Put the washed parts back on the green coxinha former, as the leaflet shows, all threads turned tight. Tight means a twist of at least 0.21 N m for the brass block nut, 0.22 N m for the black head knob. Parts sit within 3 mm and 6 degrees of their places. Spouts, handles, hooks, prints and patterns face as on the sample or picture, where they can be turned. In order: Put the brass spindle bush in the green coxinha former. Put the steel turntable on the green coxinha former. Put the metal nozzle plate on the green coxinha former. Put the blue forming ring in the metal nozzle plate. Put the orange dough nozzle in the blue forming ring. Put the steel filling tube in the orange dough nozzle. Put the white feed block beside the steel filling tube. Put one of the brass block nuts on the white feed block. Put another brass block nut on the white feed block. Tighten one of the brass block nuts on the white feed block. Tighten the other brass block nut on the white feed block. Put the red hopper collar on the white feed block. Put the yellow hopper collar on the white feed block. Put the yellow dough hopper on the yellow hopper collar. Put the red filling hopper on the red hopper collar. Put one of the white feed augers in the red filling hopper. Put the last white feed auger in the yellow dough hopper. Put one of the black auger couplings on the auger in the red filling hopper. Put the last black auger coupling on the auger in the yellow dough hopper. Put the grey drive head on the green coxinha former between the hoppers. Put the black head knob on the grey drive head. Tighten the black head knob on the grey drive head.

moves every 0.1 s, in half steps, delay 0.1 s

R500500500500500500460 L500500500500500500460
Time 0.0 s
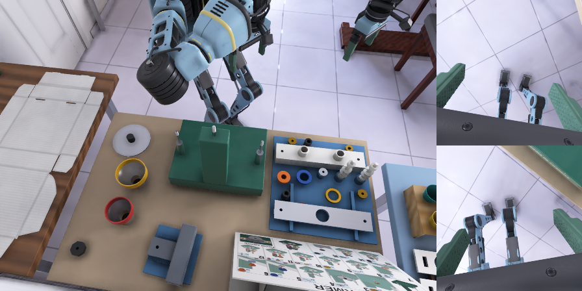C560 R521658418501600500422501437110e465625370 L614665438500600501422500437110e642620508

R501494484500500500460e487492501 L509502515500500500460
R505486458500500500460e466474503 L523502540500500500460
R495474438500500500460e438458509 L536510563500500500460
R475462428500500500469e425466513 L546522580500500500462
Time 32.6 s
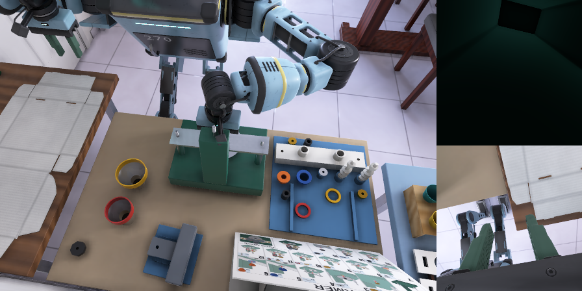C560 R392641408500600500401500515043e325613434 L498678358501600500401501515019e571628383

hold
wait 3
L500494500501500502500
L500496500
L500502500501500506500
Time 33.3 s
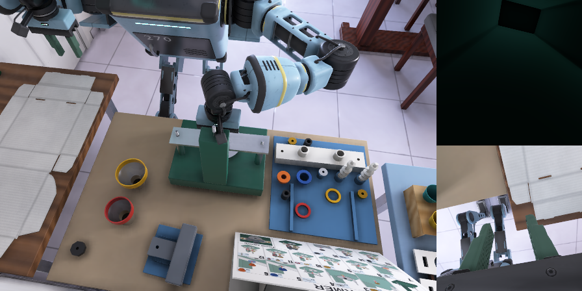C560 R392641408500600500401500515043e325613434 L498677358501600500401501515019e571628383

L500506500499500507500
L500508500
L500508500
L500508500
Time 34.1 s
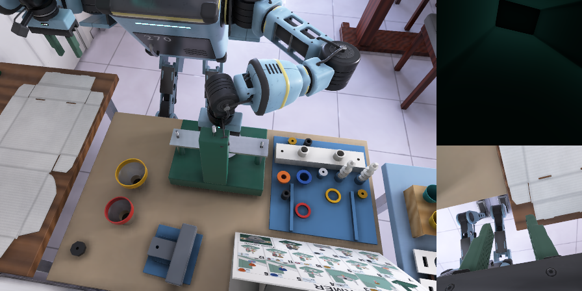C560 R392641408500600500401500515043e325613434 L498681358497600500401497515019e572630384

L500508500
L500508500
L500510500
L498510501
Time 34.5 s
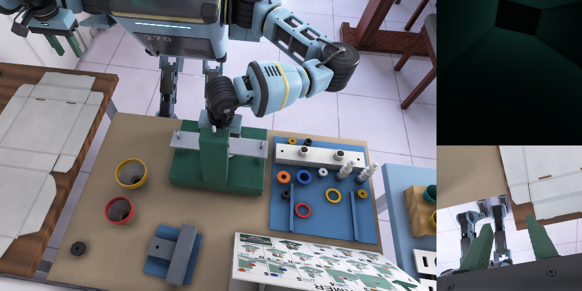C560 R392641408500600500401500515043e325613434 L498683358497600500401497515019e572631384

L498508501
L500508500
L500508500
L500508500
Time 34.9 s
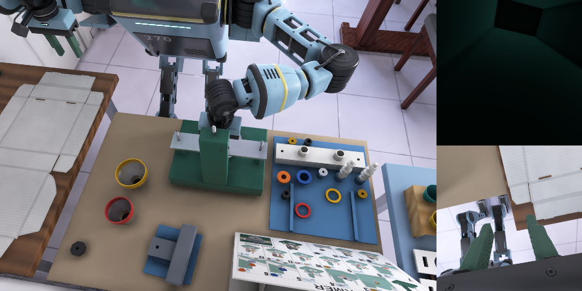C560 R392641408500600500401500515043e325613434 L498685358497600500401497515019e572632384

L500508500
L500508500
L500508500
hold
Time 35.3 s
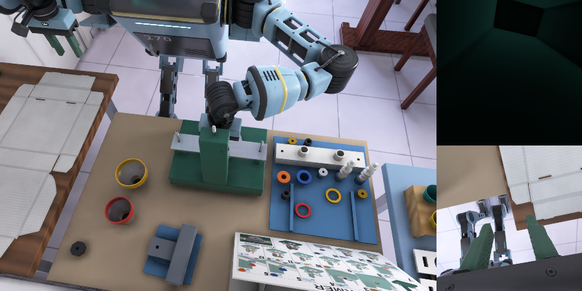C560 R392641408500600500401500515043e325613434 L498687358497600500401497515019e573633384

L500500500
hold
L500500500500500500500
hold
hold
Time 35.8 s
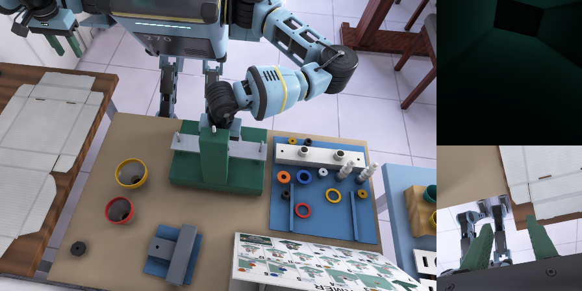C560 R392641408500600500401500515043e325613434 L498687358497600500401497515020e573633384

hold
L500500500500500500490
L500500500500500500490
L500498500
L500498500500500500504
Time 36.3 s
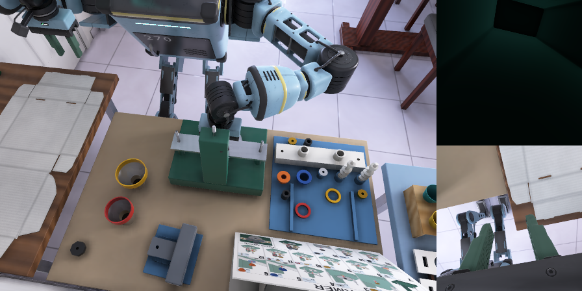C560 R392641408500600500401500515043e325613434 L498687358497600500401497515009e573633384

hold
hold
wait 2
L500478500
L505456502
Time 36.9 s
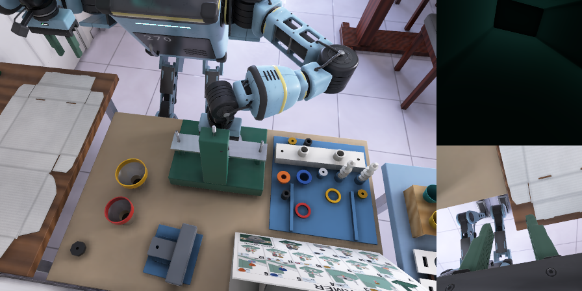C560 R392641408500600500401500515043e325613434 L498686358497600500401497515013e573633384

L535452513500506500500
L566462524502514499500
L591478530502516499500
L604492529499518498500
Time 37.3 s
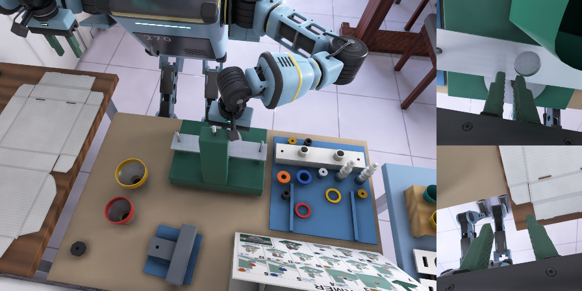C560 R392641408500600500401500515043e325613434 L508677361497600500402497522013e578630389

L608506522499518498500
L608514513501518497500
L606524501501518497500
L603532489499520498500
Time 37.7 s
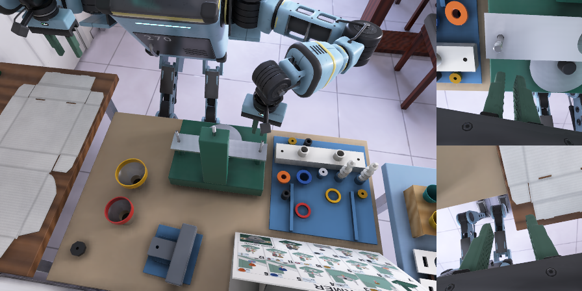C560 R392641408500600500401500515043e325613434 L531679366498600501406498535013e593631407

L598540474499520498500
L590548462501518497500
L583554450501518497500
L574558441499520498500e500500496
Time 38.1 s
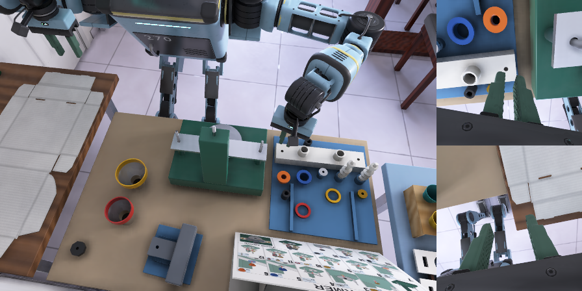C560 R392641408500600500401500515043e325613434 L551688360499600501412498547013e600634419

L564560439497520499500e492502484
L555558439496518497500
L541558452499514498500
L527550463499512498500
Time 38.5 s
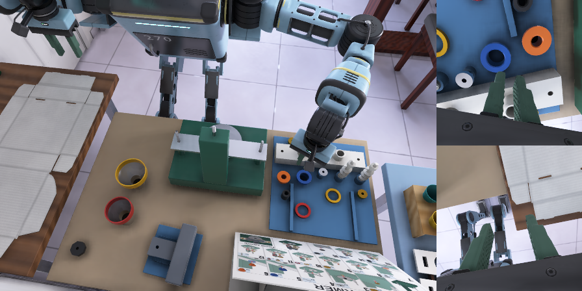C560 R392641408500600500401500515043e325613434 L565701348499600501419499559013e599635417

L512530479
L503510492
hold
hold
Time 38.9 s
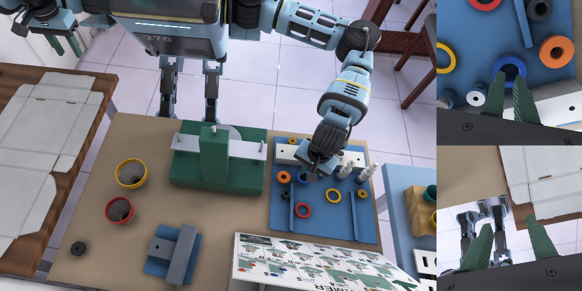C560 R392641408500600500401500515043e325613434 L567706344500600501422500562013e597637413

L498500501500500500540
L500500500500500500540
L500500500500500500540
L500500500500500500533
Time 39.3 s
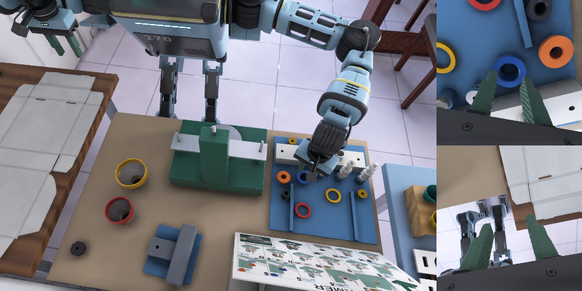C560 R392641408500600500401500515043e325613434 L567706344500600501422500562038e597637414

hold
hold
L500510500
L500526500
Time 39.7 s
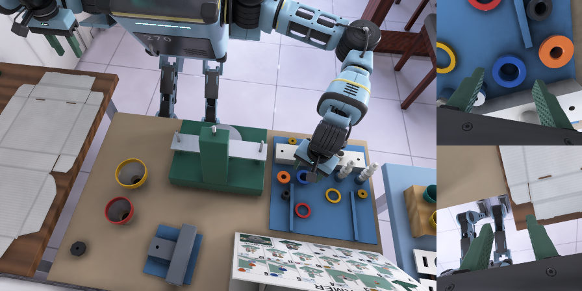C560 R392641408500600500401500515043e325613434 L567706344500600501422500562064e597637414

L500536500
L501534502
L500522500
L500510500
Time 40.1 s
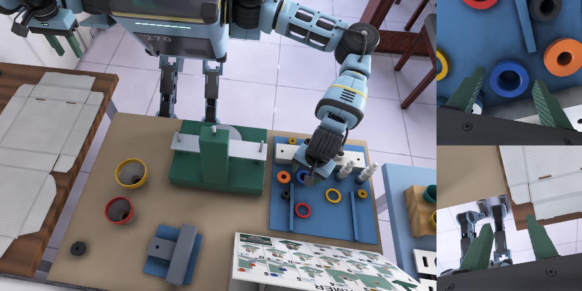C560 R392641408500600500401500515043e325613434 L567713344500600501421500562064e596638413

hold
hold
hold
L500500500500500500460
L500500500500500500460
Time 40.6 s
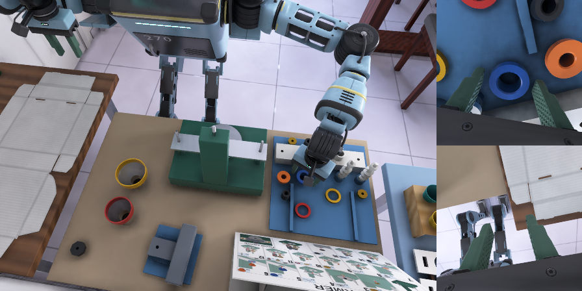C560 R392641408500600500401500515043e325613434 L567714344500600501422500562062e596639413

L500500500500500500460
L500500500500500500490
L500488500500500500490
L500464500500500500490
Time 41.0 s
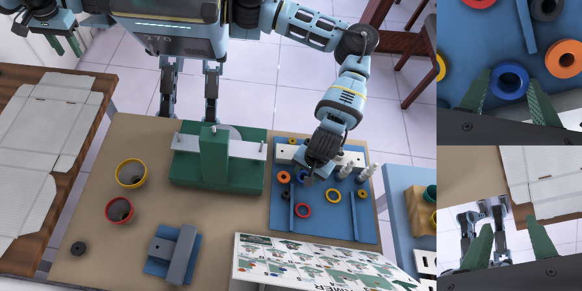C560 R392641408500600500401500515043e325613434 L567713344500600501422500562048e596639413

L492442506500496500500
L480426518500490500500
L468420531500486500500
L455422541500484500500
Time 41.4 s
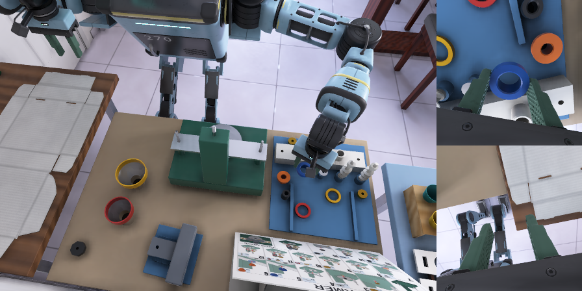C560 R392641408500600500401500515043e325613434 L564700347500600500419500558048e598636415

L445428548500484500500
L440430550503484501500
L433436551503482501500
L425444548501482502500
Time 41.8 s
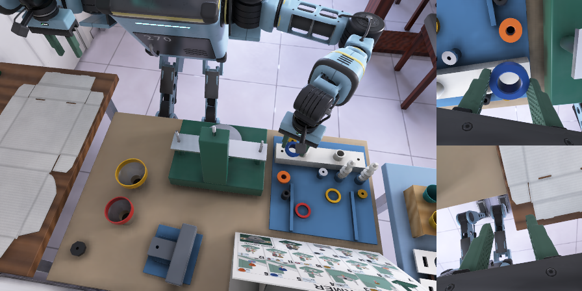C560 R392641408500600500401500515043e325613434 L553685357500600500412500548048e599633418

L417452544500484500500e486484471
L409462536503484501500e479480455
L402474522503482501500
L400484507503482501500
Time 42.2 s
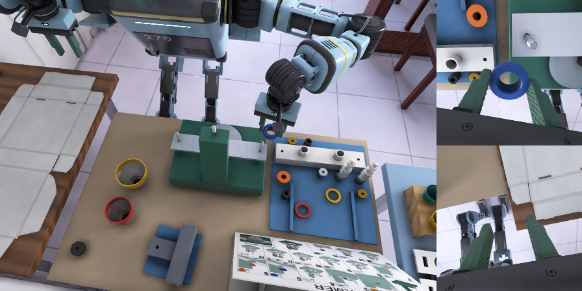C560 R392641408500600500401500515043e325612434 L534675365500600500407500536048e596630412

L395492494500482500500
L395498483500482500500
L400504476501484502500e429492425
L410512474501486502500e430494436
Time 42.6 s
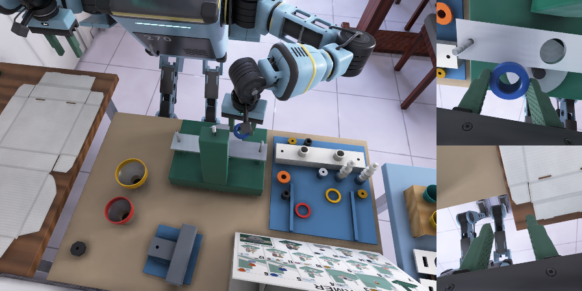C560 R392641408500600500401500515043e325613434 L512674363501600501403501524048e584629395

L430522478498488501500
L452530483498490501500
L473526490500494500500
L491514495500496500500
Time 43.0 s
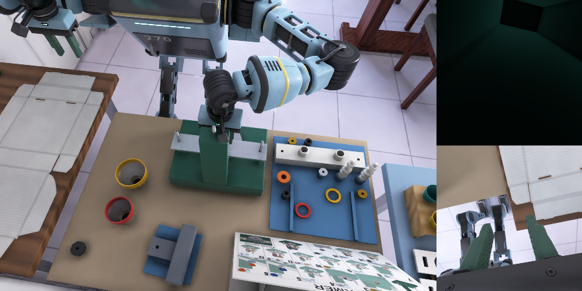C560 R392641408500600500401500515043e325613434 L499679358501600501401501515048e572629384

hold
hold
hold
L500502500
L498506501500502500500
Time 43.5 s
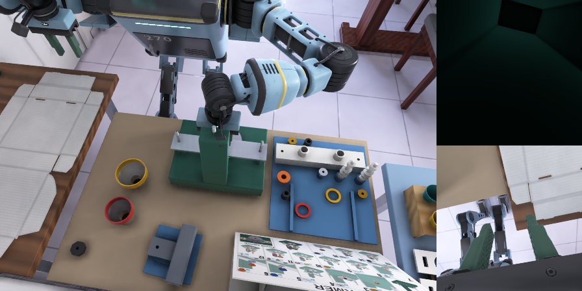C560 R392641408500600500401500515043e325613434 L498680358501600501401501514048e571630383

L498510501
L500510500
L500510500
L500510500
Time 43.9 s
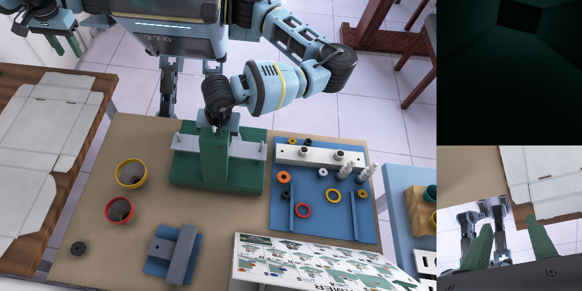C560 R392641408500600500401500515043e325613434 L498681358501600501401501515048e571630383

L500510500
L500510500
L500510500
L501510502
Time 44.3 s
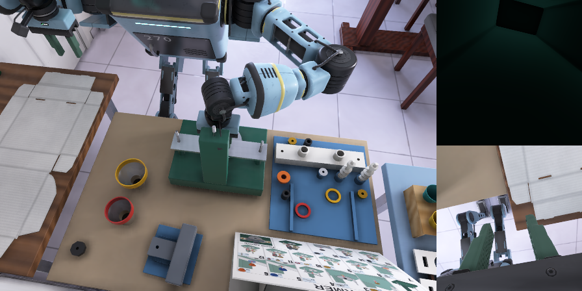C560 R392641408500600500401500515043e325613434 L498683358501600501401501515048e571632383

L501510502
L500510500
hold
L500500500
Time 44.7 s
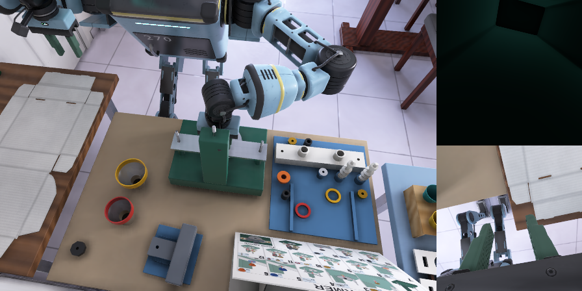C560 R392641408500600500401500515043e325613434 L498685358501600501401501515048e571632383

hold
hold
L500500500
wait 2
L500500500500500500511
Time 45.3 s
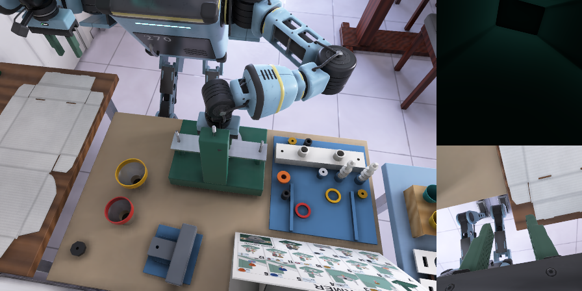C560 R392641408500600500401500515043e325613434 L498685358501600501401501515048e571632383

hold
hold
hold
L500488500
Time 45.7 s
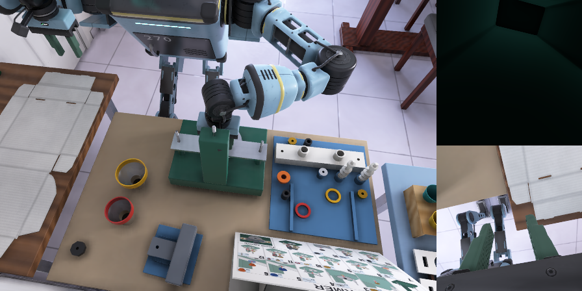C560 R392641408500600500401500515043e325613434 L498685358501600501401501515059e571632383

L500466500
L516450506
L543448517
L572460526
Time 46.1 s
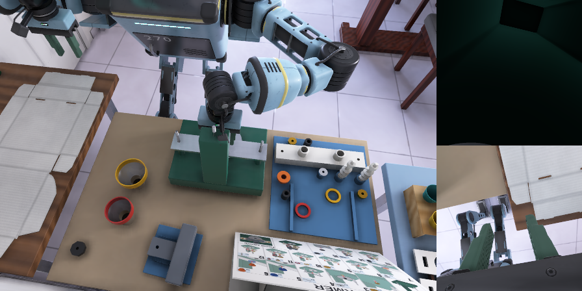C560 R392641408500600500401500515043e325613434 L501677359501600501401501515059e572630383

L592474526
L602488520
L606498510
L605508497e562504579
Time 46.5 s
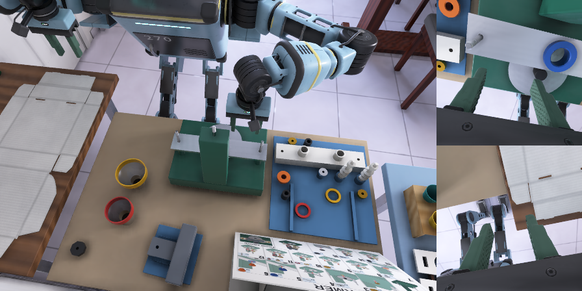C560 R392641408500600500401500515043e325613434 L520672364500600501401500515059e586629397

L603516485
L596526470
L585538456
L565548441
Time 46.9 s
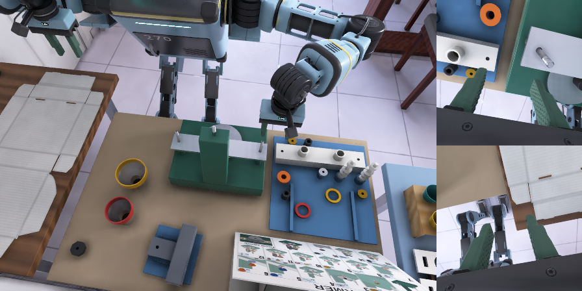C560 R392641408500600500401500515043e325613434 L542677360500600501401500515059e596631412

L546562432498498501500
L525574435
L508584447
L498582463e482518471
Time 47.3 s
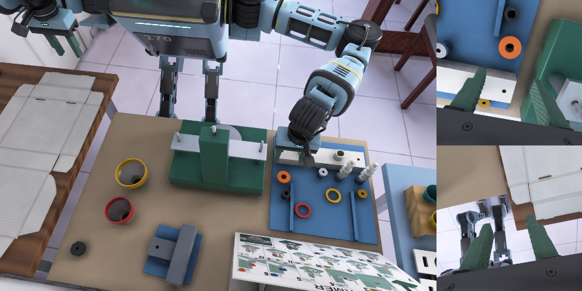C560 R392641408500600500401500515043e325613434 L551691347499600501401499514059e596634411

L495574480e490510483
L496552491e493510490
hold
L499504498
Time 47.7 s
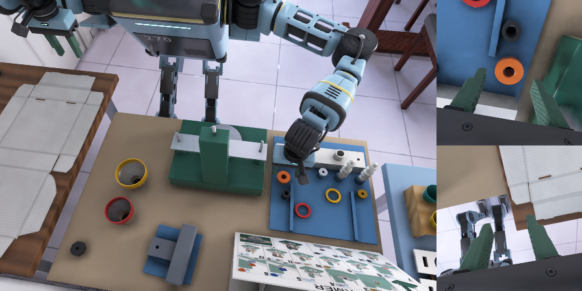C560 R392641408500600500401500515043e325613434 L550704343500600501401499514059e593637406

hold
hold
L500516500
L500532500
L501536502
